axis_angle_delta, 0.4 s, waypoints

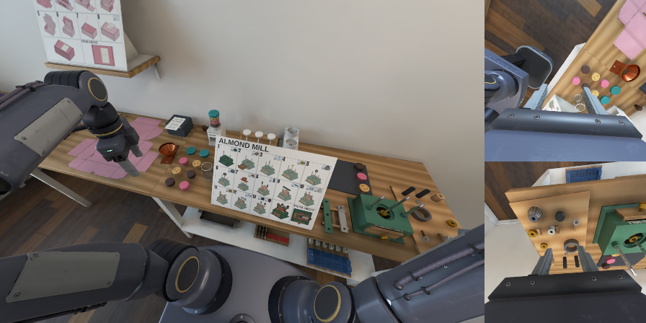R 362 -636 135, 43 1 -91, 1 100 1, 50. L 272 408 281, 0 -1 -100, 87 50 -1, 70. Base. Camera 47 18 657, 63 16 -76, 24 -97 0

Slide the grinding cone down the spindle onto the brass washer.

right position: -2.3 -7.3 -6.5; rotation: -0.98 -0.08 -0.17 0.5
left position: 0.0 0.0 0.0; rotation: 0.96 0.27 0.10 0.1
base: 0.0 0.0 0.0
